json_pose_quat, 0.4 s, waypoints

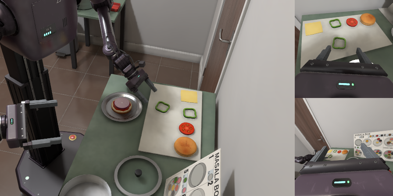R 425 -292 414, 63 77 -7, 75 -63 -19, 110. L 408 275 80, 78 8 -62, 10 -100 0, 83. Base. Camera 893 -634 1053, -34 63 -70, 83 55 9
{"right": {"position": [0.425, -0.292, 0.414], "rotation": [0.350, -0.689, -0.246, -0.585], "gripper": 0.110}, "left": {"position": [0.408, 0.275, 0.080], "rotation": [0.022, -0.898, -0.044, -0.437], "gripper": 0.083}, "base": [0.000, 0.000, 0.000]}

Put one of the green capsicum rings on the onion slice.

{"right": {"position": [0.425, -0.292, 0.413], "rotation": [0.351, -0.689, -0.246, -0.584]}, "left": {"position": [0.433, 0.296, 0.078], "rotation": [0.043, -0.892, -0.085, -0.442]}}
